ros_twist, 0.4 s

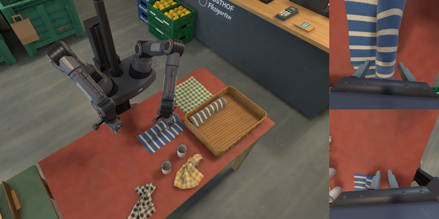R 419 -267 171, 0 0 -100, -97 -25 0, 20. L 488 26 49, -13 0 -99, -99 1 13, 80. Base. Camera 1085 -428 1216, -47 36 -80, 62 78 -1

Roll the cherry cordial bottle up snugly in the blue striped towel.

right_twist: {linear: {x: 0.000, y: 0.000, z: 0.000}, angular: {x: 0.00, y: 0.00, z: 0.00}}
right_gripper: {position: 0.020}
left_twist: {linear: {x: -0.012, y: 0.001, z: -0.004}, angular: {x: 0.00, y: -0.70, z: 0.00}}
left_gripper: {position: 0.080}
cmd_vel: {linear: {x: 0.000, y: 0.000}, angular: {z: 0.000}}
